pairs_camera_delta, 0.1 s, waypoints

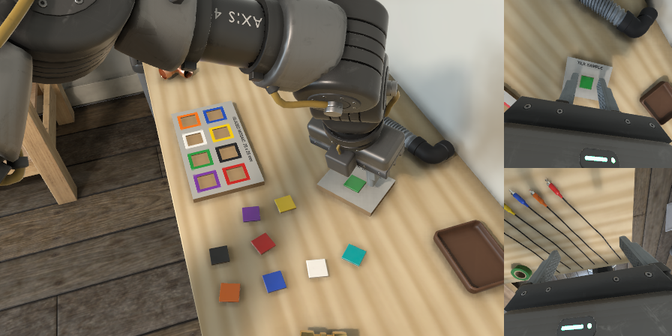R 191 376 204, 5 67 74, 28 71 -65, 110. L 154 4 646, 26 42 87, 79 44 -44, 36. Camera 526, -5 -67 -74

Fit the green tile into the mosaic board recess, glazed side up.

R: position x=+0 y=+0 z=+0 | L: position x=+0 y=+4 z=+4 rotation rx=+0.1 ry=+0.1 rz=+0.5
